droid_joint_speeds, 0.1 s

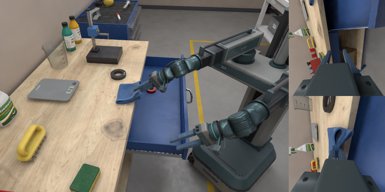R joints 3 53 55 -43 -53 147, 693 -337 940, 57 -58 -58, -41 41 -81, 9. L joints -2 77 107 44 -54 -148, 772 14 940, 57 -58 -58, -41 41 -81, 40. Torso joints 591. Camera 1151 303 1568, -47 -60 -65, -78 62 0

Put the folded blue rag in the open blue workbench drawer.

[0.06, -0.017, -0.016, 0.15, 0.18, -0.26, 1.00, 0.00, 0.000, 0.000, 0.00, 0.00, 0.00, 0.50, 0.000]
